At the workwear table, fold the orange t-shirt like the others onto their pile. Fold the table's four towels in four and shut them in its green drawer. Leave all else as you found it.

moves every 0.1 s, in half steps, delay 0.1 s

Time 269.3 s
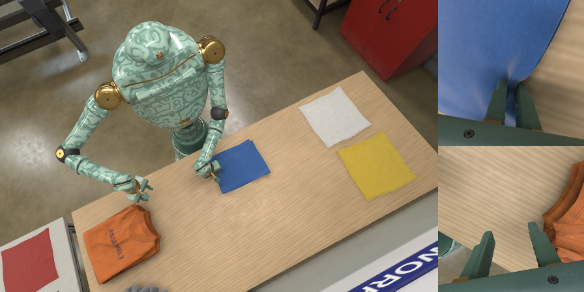C569 R389802302517598494467500406046e315743337 L470848340528595513414531459012e478784401

L500500500500500500494
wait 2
L501498502500500500495
hold
L500500500
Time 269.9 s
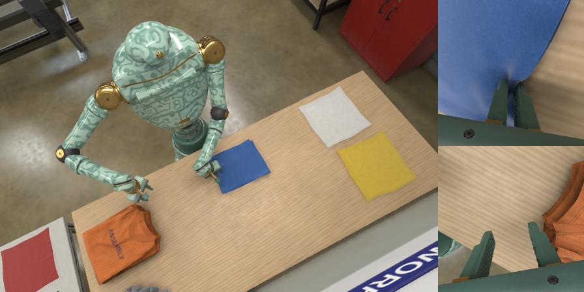C569 R389802302517598494467500406046e315743337 L470848340528595513414531459009e478784401

hold
hold
hold
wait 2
L501490502499500503500
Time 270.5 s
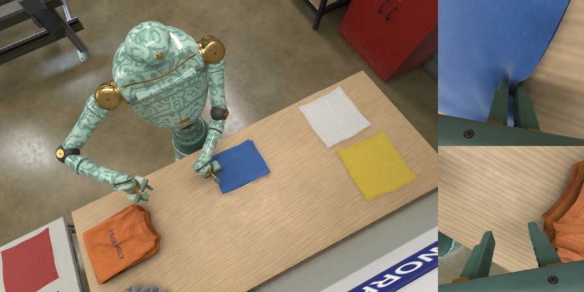C569 R389802302517598494467500406046e315743337 L470848340528595513415531459009e478783401

L504478503498500505500
L506474504496500506500e515510513
L506474504496500506500e515508513
L506474504499500507500e510508511
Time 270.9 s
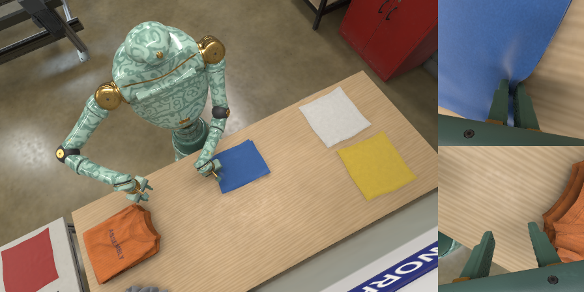C569 R389802302517598494467500406046e315743337 L471843341524596511413527458008e480785404

L505474502499500507500
L505476502498500505500
L504476503498500505500
L504484503497500504500
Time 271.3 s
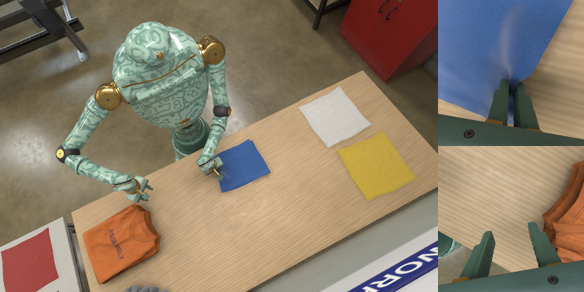C569 R389802302517598494467500406046e315743337 L472837341519598510412522458008e481787406

hold
hold
hold
L506486504498500505500
L515472508494500512500
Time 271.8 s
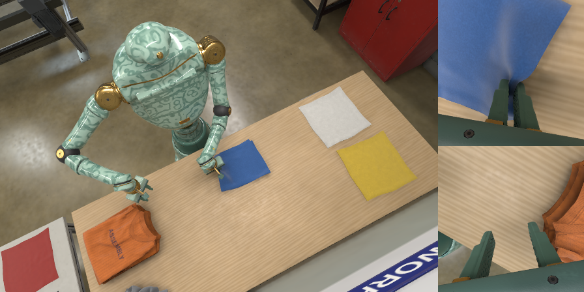C569 R389802302517598494467500406046e315743337 L472837341519598509412521458008e481787407

L518468509493500512500
L518470509494500512500
L517468507494500512500
L517468507495500513500
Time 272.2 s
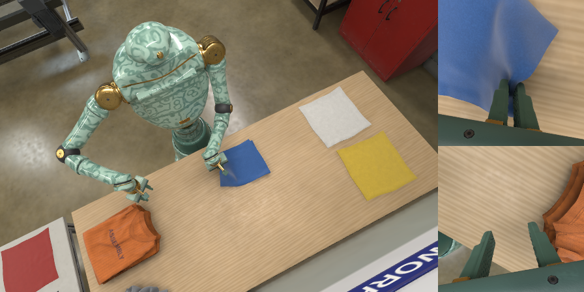C569 R389802302517598494467500406046e315743337 L476830343510599504410510457008e483789411

L517468507495500513500
L518470509494500512500e507504510
L521474512495500513500e511504514
L526478512494500514500
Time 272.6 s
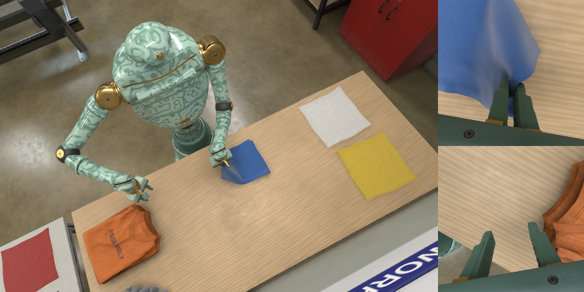C569 R389802302517598494467500406046e315743337 L480823345500600500410500457008e485791414

L528480513492500515500
L527482514493500517500e533502522
L528482516493500517500e551498522
L529480515493500517500e560494522
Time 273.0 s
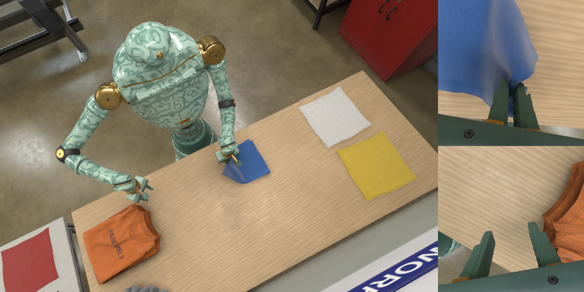C569 R389802302517598494467500406046e315743337 L486819348488599494411487457008e492791419

L529480515494500516500e561490524
L528482513494500516500e557488526
L528492513493500517500e547490528
L528500513493500517500
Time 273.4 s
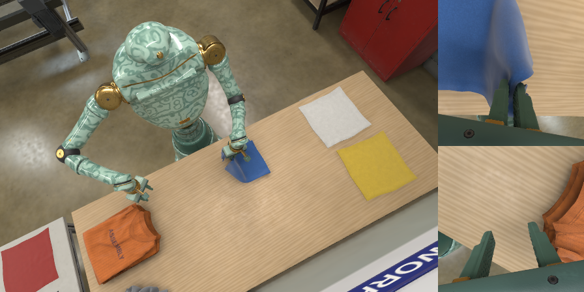C569 R389802302517598494467500406046e315743337 L492815350477597489413474458008e504789425

L527502514492500515500
L528504516492500515500
L529504515492500515500
L529504515493500517500
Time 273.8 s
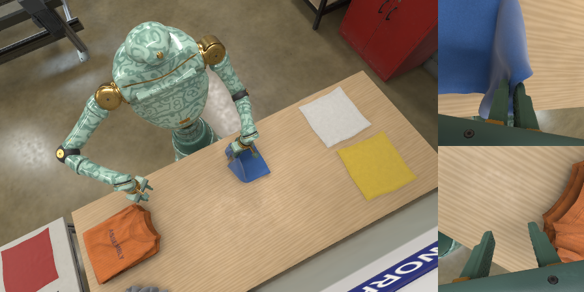C569 R389802302517598494467500406046e315743337 L498816353465592483417462460008e506789431

L528504513494500516500
L526504512494500514500
L515502508
hold
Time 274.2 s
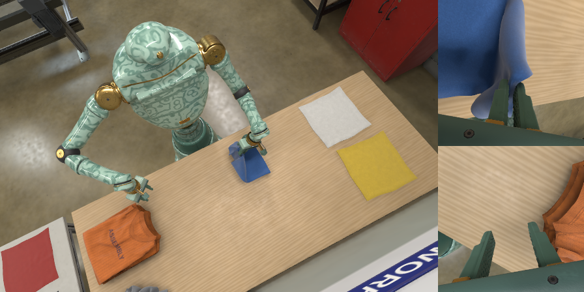C569 R389802302517598494467500406046e315743337 L504817356456587479422451462008e507789434

hold
hold
hold
L501498502499500503500
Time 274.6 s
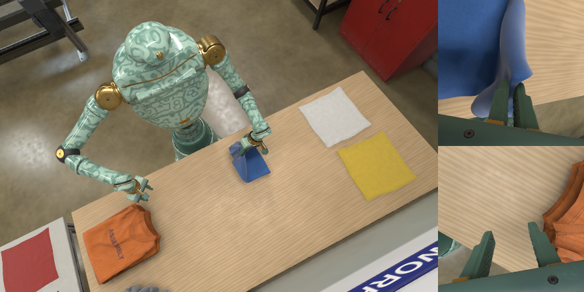C569 R389802302517598494467500406046e315743337 L504817356456587479422451462008e507789434

Le492504497
L500500500
hold
hold
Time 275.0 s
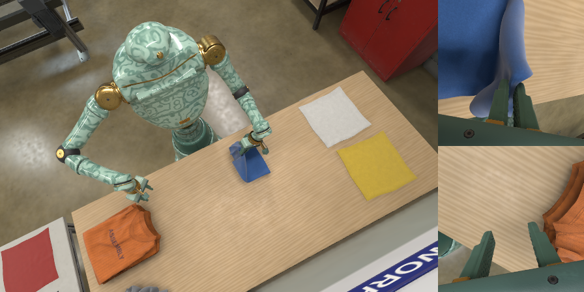C569 R389802302517598494467500406046e315743337 L504817356455587478422450462008e506790434

hold
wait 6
L509508505497500504500
L518516509495500509500
L523520511496500511500
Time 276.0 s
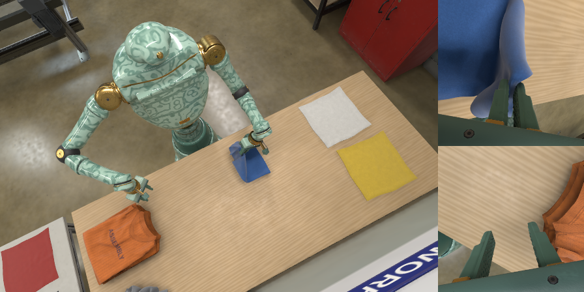C569 R389802302517598494467500406046e315743337 L506818357453585477423448463008e506790434

L523520511495500509500
L523518511494498510500
L523518511494498510500
L523518511496500511500
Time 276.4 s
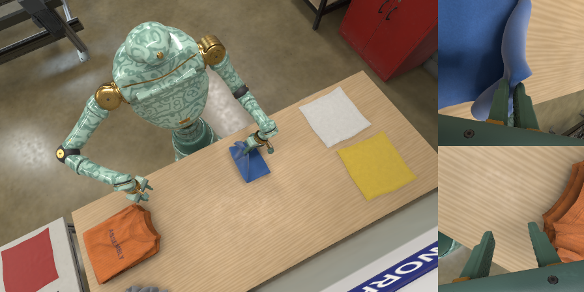C569 R389802302517598494467500406046e315743337 L511822359447580474428441465008e506790436

L523520511496500511500
L520522508495500509500
L515526508496500506500
L515528508496500506500e493502490
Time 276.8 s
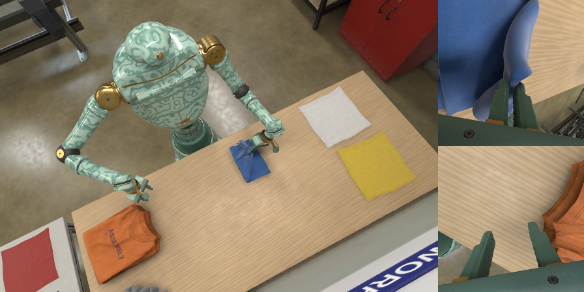C569 R389802302517598494467500406046e315743337 L515827361441575472432434467008e506790436

L517528507496500506500
L517528507496500506500
L517528507496500506500
L515528508496498506500
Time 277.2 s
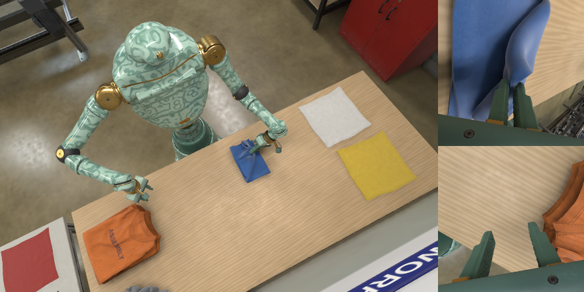C569 R389802302517598494467500406046e315743337 L519834363437571470436430469008e506790434

L514524506496498506500
L509514505
hold
hold
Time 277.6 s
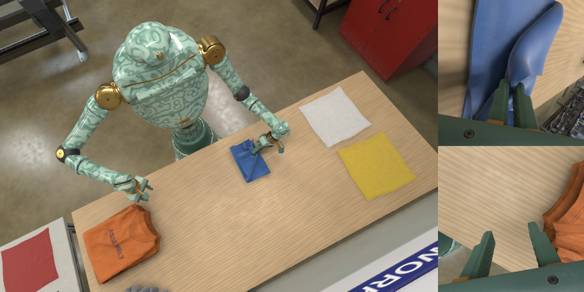C569 R389802302517598494467500406046e315743337 L521838364435568468438427470008e507789433

hold
L505508502501500502500
L509516505501502502510
hold
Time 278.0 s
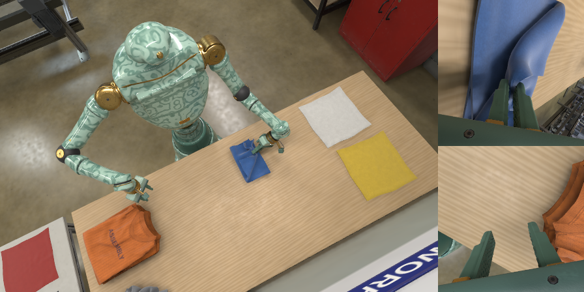C569 R389802302517598494467500406046e315743337 L522839364434568468439427470014e508789431

L503500501
hold
L500496500500498500510
L500496500
